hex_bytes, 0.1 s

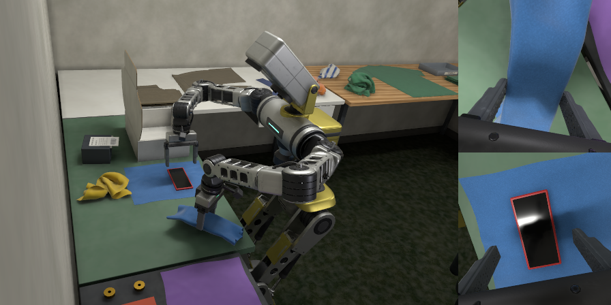R -97 811 1292, 6 98 -16, -93 0 -38, 100. L 18 817 971, -5 100 2, -42 0 -91, 72. Base. Camera 895, 6 50 86, 99 -11 0

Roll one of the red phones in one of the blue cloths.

80080080080080080016482E83A8007F580072C663800800800
